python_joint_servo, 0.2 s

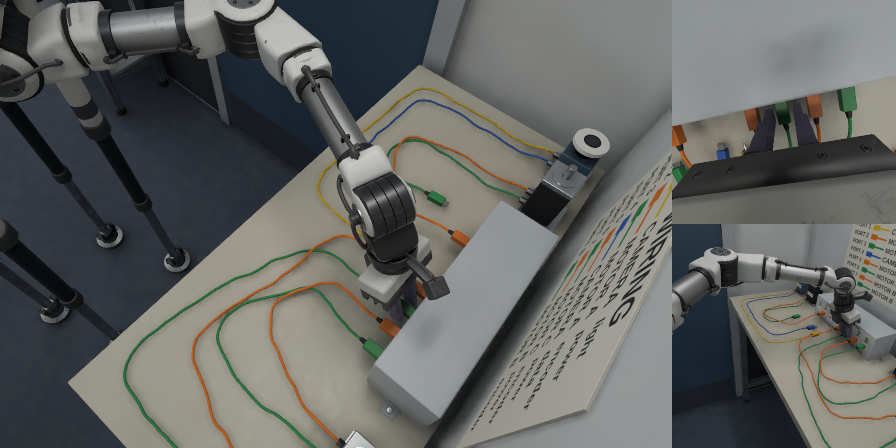R joints -37 95 96 80 -88 -67 -26, 908 -52 59, 32 -11 -94, -32 -95 0, 26. Torso joints 635. Camera 872 -346 751, -14 48 -86, 93 37 5
arm.servo_j([-0.650, 1.664, 1.674, 1.398, -1.534, -1.168, -0.455])
arm.gripper.move(0.026)
torso.move(0.635)

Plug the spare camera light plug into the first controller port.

arm.servo_j([-0.653, 1.667, 1.671, 1.404, -1.535, -1.171, -0.456])
